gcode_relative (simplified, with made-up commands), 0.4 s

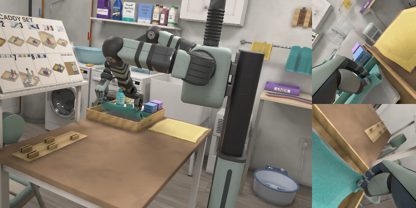R 577 -180 94, -3 -21 -98, 18 96 -21, 0, tips 17 40 101, 14 52 105, 5 44 103, -8 36 47. L 370 -152 90, -5 -18 -98, 18 97 -19, 0, tips 13 -38 102, 17 -50 105, 4 -52 105, -11 -45 102. Base. Camera -12 1128 480, 22 -94 -25, -96 -25 12

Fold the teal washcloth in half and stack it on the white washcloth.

T1 G91 G1 X2.4 Y13.6 Z-10.6 A0.5 B-0.3 C0.0 S0.0
T2 G91 G1 X2.2 Y13.4 Z-10.3 A0.4 B-0.3 C0.0 S0.0
